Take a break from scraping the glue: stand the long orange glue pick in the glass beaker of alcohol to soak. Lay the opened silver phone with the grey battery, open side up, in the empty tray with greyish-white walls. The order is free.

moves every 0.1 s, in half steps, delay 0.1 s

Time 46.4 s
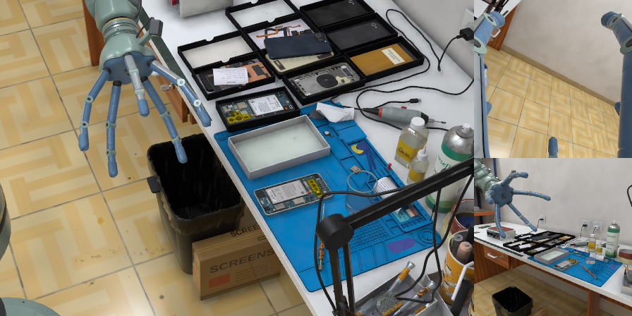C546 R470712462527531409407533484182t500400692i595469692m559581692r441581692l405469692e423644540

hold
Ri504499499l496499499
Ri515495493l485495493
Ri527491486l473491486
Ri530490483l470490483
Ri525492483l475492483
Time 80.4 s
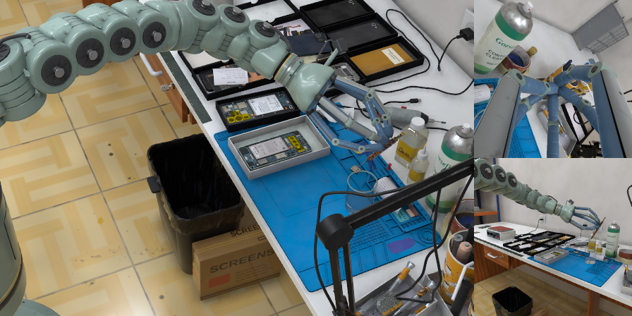C546 R573737493583530454450504413007t500501689i511496689m507510690r491512692l491497692e464693510

R498506510491492495500e492512506
Re496504502
R498498501
hold
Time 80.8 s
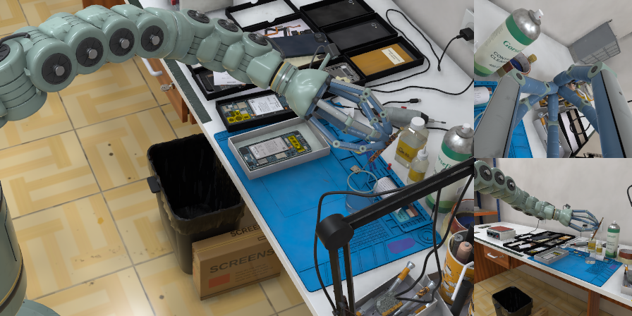C546 R573738495586525456455500411007t500501689i511496689m507510690r491512692l491497692e463694511

hold
hold
hold
R501510493
R501520488
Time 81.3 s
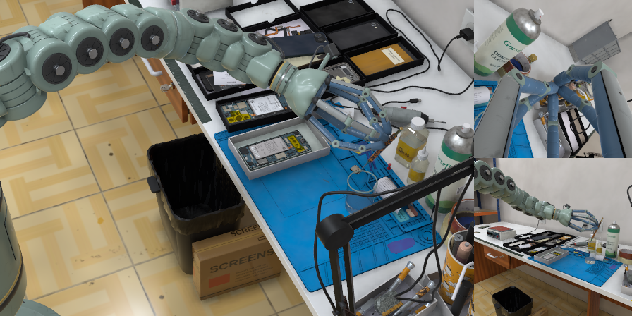C546 R573738495586525456455500411007t500501689i511496689m507510690r491512692l491497692e463695510

R501532488
R500538491
R497546495
R496550497
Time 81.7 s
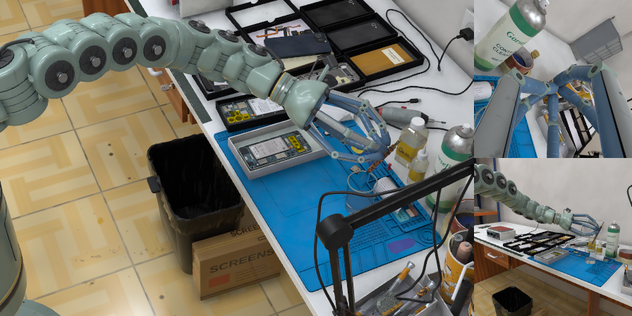C546 R573745493586525456454500411007t500501689i511496689m507510690r491512692l491497692e464701508

R496552502
R496548502
R495540503e503538492
R496536502e503534492
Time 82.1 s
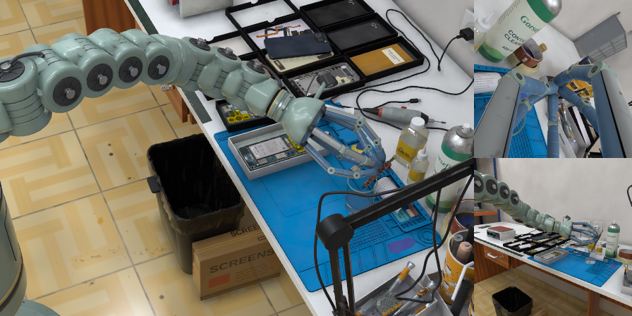C546 R572756493586525456454500411007t500501689i511496689m507510690r491512692l491497692e465709507

R498526501e503526496
R499516503e504516498
Re504508498
R500498500
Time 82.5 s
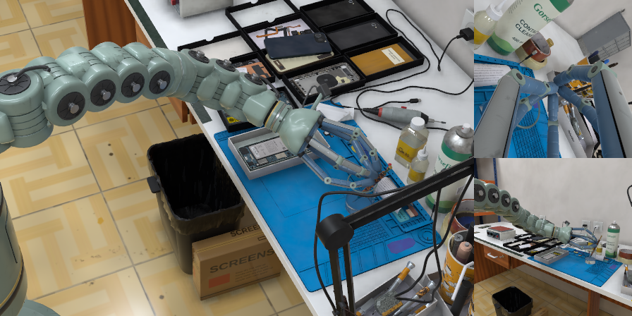C546 R572761493586525456454500411007t500501689i511496689m507510690r491512692l491497692e465713507

hold
R500500500
hold
R500500500503500505500t500494501i501500500m500500501r503496498l505502497
